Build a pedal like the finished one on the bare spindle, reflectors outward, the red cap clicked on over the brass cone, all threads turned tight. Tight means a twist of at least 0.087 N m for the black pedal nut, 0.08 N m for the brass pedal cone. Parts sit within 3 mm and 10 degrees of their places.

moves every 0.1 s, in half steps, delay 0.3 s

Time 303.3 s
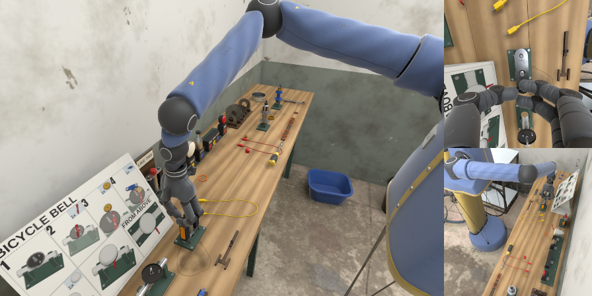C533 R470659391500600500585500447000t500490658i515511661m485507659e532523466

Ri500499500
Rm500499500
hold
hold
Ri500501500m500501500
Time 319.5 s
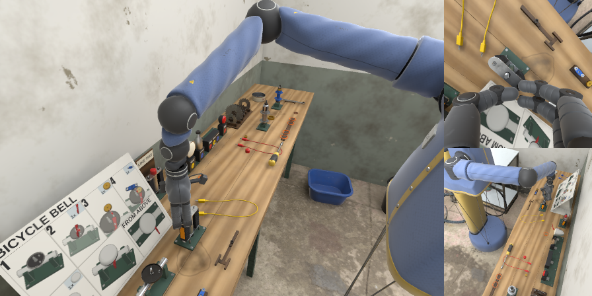C533 R470659390500600500534500406001t500488658i515511659m485511659e532525467

R506498496500426500500i500495500m500495500
R502498498500498500500t500501499i500498498m500500499
R496498500500568500500t500503497i500496496m500499498
R494498502500594500500t500505496i500494496m500498498e499542524
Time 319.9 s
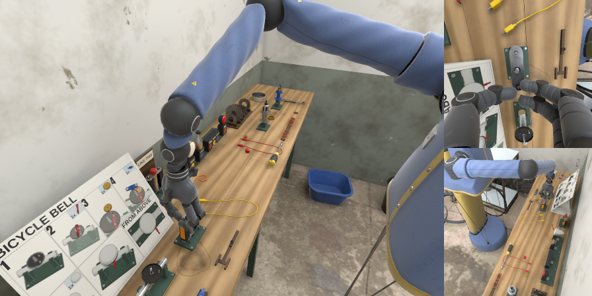C533 R472659389500600500584500446003t500487659i515513661m485511660e532516461

R496498502500600500500m500497498
R498498502500598500500
R498498504500596500500t500506496i500493496e499544518
R500498502502568500500t500503498i500496498
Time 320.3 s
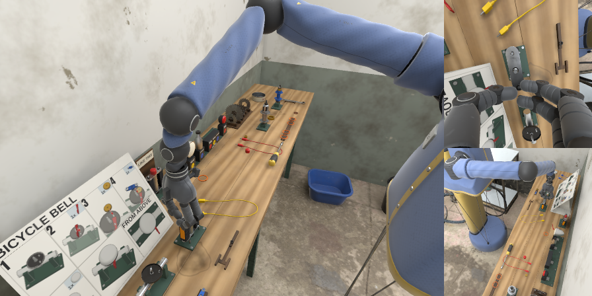C533 R471659390500600500571500429000t500488659i515513661m485508659e532520464

Rt500499500i500501500m500501501
R500498494500478500500t500498500i500502500m500503501
R501498492500432500500t500496500i500503500m500505501
R503498492500406500500i500502500m500505501e497464476
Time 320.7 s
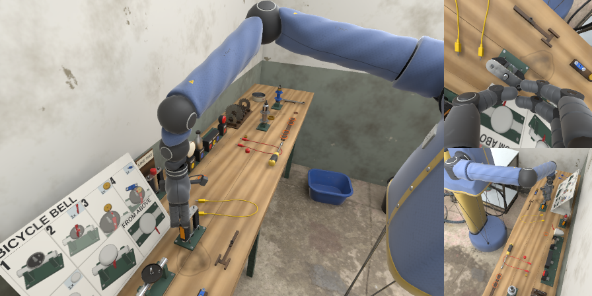C533 R471659391500600500512500401000t500488659i515513661m485506658e532528468

R505498492500400500500t500498500i500500499m500505501e499458476
R507496492500402502500e499462476
R508496494500406502500e499468478
R506498496500418500500m500501501e499470478
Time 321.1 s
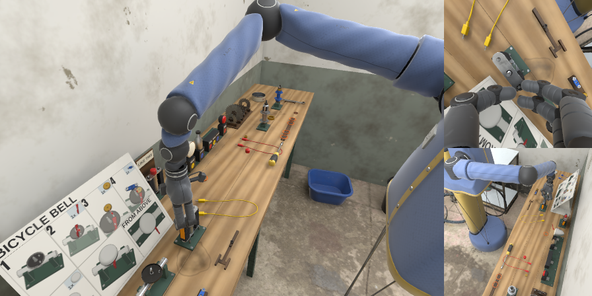C533 R471659390500600500551500414006t500485659i515515661m485510659e532523466

R504500498500454500500
R502496498500486500500
hold
hold
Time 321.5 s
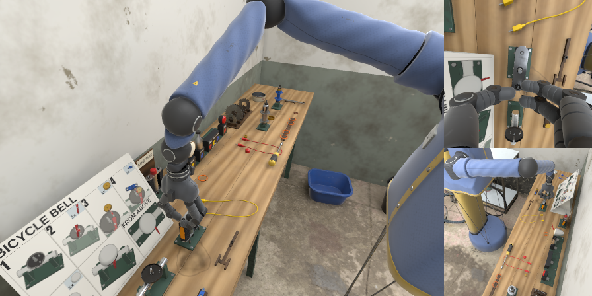C533 R472659389500600500592500462007t500484659i515515660m485513659e532514461

R500500496500500500500t500501500i500499500m500499500
R500500496500498500500t500506500i500495500m500495500
R500498496500504500500
R498498496500542500500i500495500m500495500
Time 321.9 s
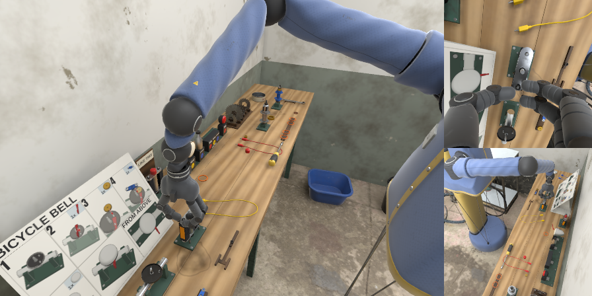C533 R472658389500600500597500474008t500484659i515515660m485514660e532513460

R496498500500582500500t500500499i500499499m500500499
R496500502500598500500t500503497i500497498m500499499e497546522
R496500502502600500500t500505496i500495497m500498498
R498498502502598500500t500506496i500494497m500497498
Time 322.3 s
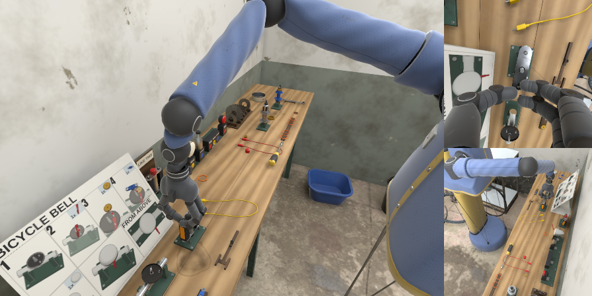C533 R472659389500600500592500462001t500488660i515513661m485509660e532516461

R498498504500596500500t500506496m500496498e501542520
R500498502500572500500t500503498i500496498m500499500
Rt500499500i500499500m500502501
R500498496500482500500t500498500i500501500m500504502
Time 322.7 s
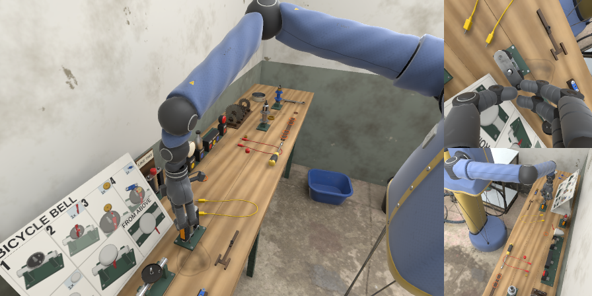C533 R471659390500600500541500409000t500488659i515513661m485508659e532525467

R501498492500436500500t500497500i500503500m500506501
R503498490500408500500t500497500e497464478
R505498492500402500500i500501500m500504501e496460474
R505498492500404500500t500505500i500494499m500496501e499464478
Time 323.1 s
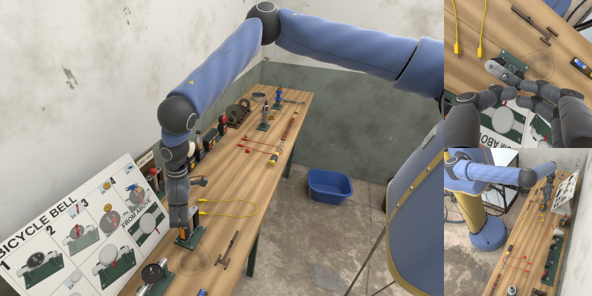C533 R470659390500600500517500401001t500487659i515513661m485508659e532528468

R506498494500406502500m500496501e499466476
R506496496500420502500i500494499m500495500
R502496498500490500500t500501498i500498498m500500499
R498498500500564500500t500503496i500496497m500499498
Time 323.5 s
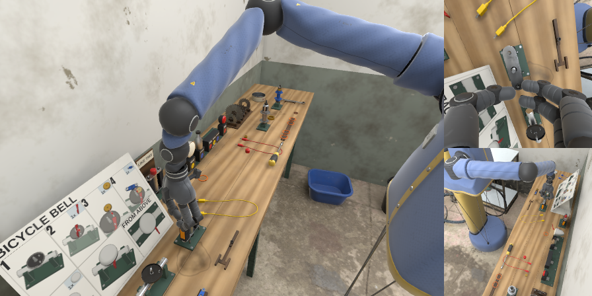C533 R471659389500600500572500431007t500484659i515515661m485512660e532519463

R496498502500594500500t500505495i500495496m500498498e497544520
R496498504500598498500t500506496i500494496m500497498
R498498504500598500500
R498498504502596500500e499542516
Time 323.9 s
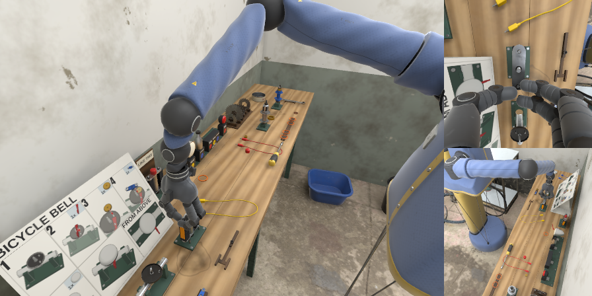C533 R471659389500600500584500445001t500487659i515512661m485508659e532519463

R500498500500572500500t500503498i500496498
R500498498500532500500t500499500i500499500m500501501
R502498496500482500500t500498500i500501500m500503501
R503498492502434500500t500497500i500503500m500504501e495474478
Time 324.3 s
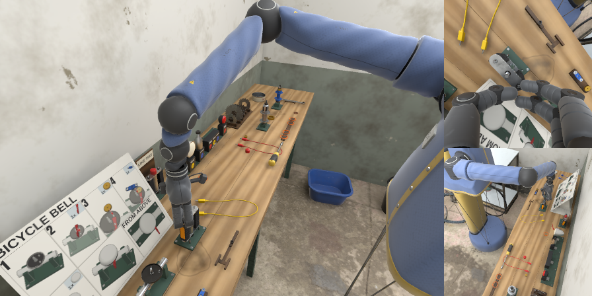C533 R470659390500600500524500403000t500488658i515513661m485506658e532527468

R503498490502408500500e494464472
R503496492500402500500i500501500m500505501e496462474
R506498494500402500500t500505500i500494499m500498501e499462478
R506496496500406502500i500494499m500497501
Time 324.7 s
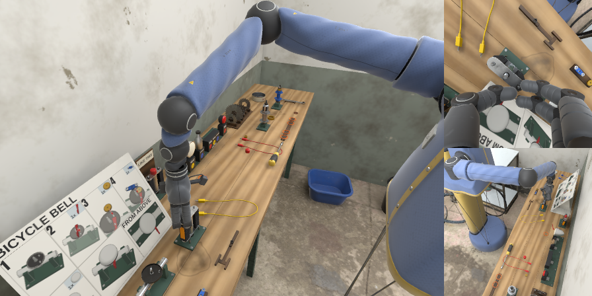C533 R471659390500600500533500406002t500486658i515514661m485508658e532526467

R508498494500422500500t500505500i500494499m500496501
R502498496500490500500t500501499i500498499m500501500
R496498498500562500500t500503497i500496497m500500499e499530514
R494498502500594500500t500505496i500495496m500499498
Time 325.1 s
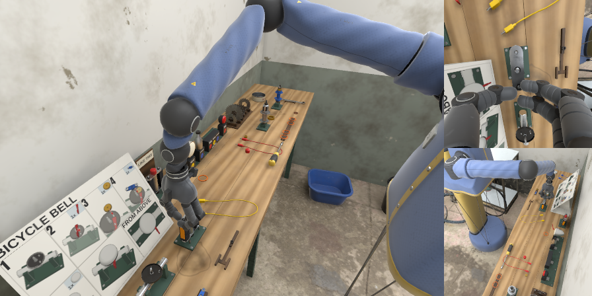C533 R471659389500600500584500445002t500487659i515513661m485510659e532517462

R496498502500600500500t500506496i500494496m500497498e499544522
R498498502500600500500t500506496
R498498504500596500500m500498499
R500498502500572500500i500493497e501532516
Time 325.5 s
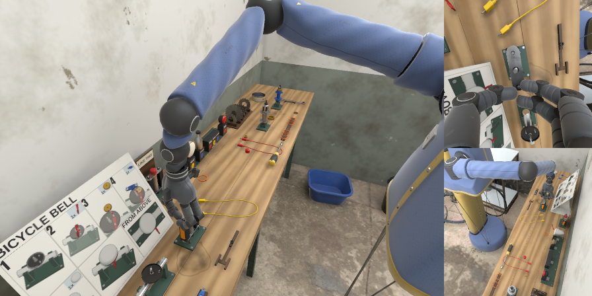C533 R471659389500600500572500431000t500488659i515513661m485508659e532521464

R500498500500534500500
Rm500499500
hold
Rt500505497
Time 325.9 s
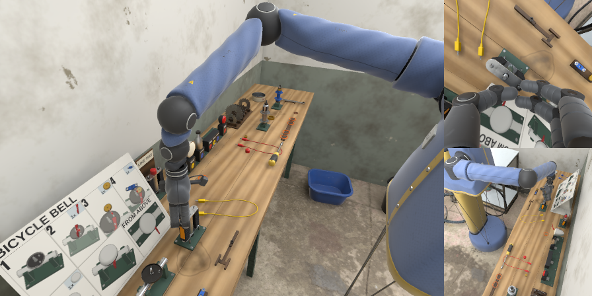C533 R470659390500600500517500401000t500488659i515513661m485506658e533529469

Rt500503498i500497498m500501500
R502498496502496500500t500499500i500499500
R502498496502474500500t500498500i500502500m500502500
R501498492500436500500t500497500i500503500m500503500
R503498490500410500500t500497500i500504500m500503500e497466478
